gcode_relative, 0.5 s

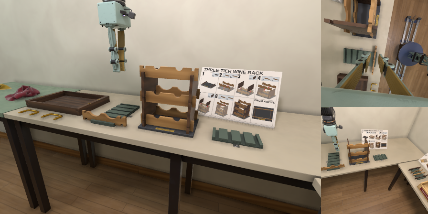R 750 -90 295, 0 -2 -100, -100 -1 0, 32. Base. Camera 80 -531 377, 89 32 -33, 34 -94 1

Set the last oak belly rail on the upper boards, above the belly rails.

G91 G1 X-11.0 Y71.3 Z-93.1
